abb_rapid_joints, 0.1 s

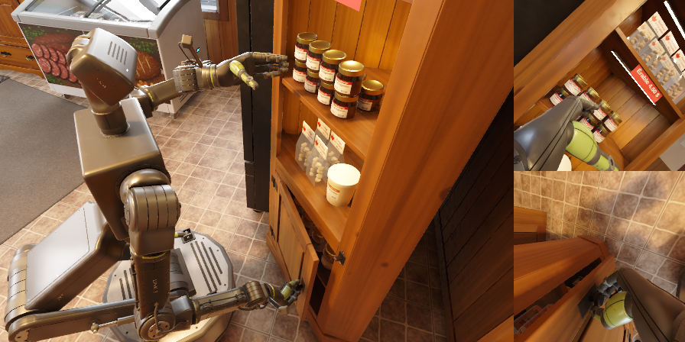R joints -20 14 2 90 24 -27 145, 405 -302 371, 94 30 -18, -8 -32 -94, 10, tips 14 33 124, 21 60 125, 4 57 125, -12 55 122, -28 56 109. L joints 90 17 -58 133 15 -88 150, 398 -81 1082, 41 -91 3, -90 -40 -17, 96, tips 15 12 123, 21 -106 124, 4 -106 125, -13 -107 122, -28 -104 102. Torso joints 154. Camera 51 -708 1429, 32 65 -69, 89 -45 -1
T_ROB_R: MoveAbsJ [-19.5,14.4,1.8,89.8,23.7,-26.5,144.7], vmax, fine, tool0;
T_ROB_R: g_MoveTo 10.1;
T_ROB_R: Set_thumb [14.5,33.5,123.8];
T_ROB_R: Set_index [20.8,59.9,125.4];
T_ROB_R: Set_middle [3.8,57.2,124.8];
T_ROB_R: Set_ring [-12.4,54.6,121.9];
T_ROB_R: Set_little [-28.0,56.2,109.2];
T_ROB_L: MoveAbsJ [89.6,16.6,-57.8,132.8,15.4,-88.5,150.2], vmax, fine, tool0;
T_ROB_L: g_MoveTo 96.0;
T_ROB_L: Set_thumb [15.0,12.0,123.1];
T_ROB_L: Set_index [21.1,-105.6,124.2];
T_ROB_L: Set_middle [4.0,-106.2,125.3];
T_ROB_L: Set_ring [-12.6,-106.9,121.5];
T_ROB_L: Set_little [-28.2,-104.4,102.2];
Set_torso [153.8];

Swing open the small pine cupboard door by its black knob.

T_ROB_R: MoveAbsJ [-27.5,8.0,5.2,96.1,20.6,-25.7,145.5], vmax, fine, tool0;
T_ROB_R: g_MoveTo 7.6;
T_ROB_R: Set_thumb [15.5,34.6,123.7];
T_ROB_R: Set_index [21.0,56.0,124.4];
T_ROB_R: Set_middle [3.9,57.2,124.6];
T_ROB_R: Set_ring [-12.5,54.5,121.9];
T_ROB_R: Set_little [-27.9,56.2,109.2];
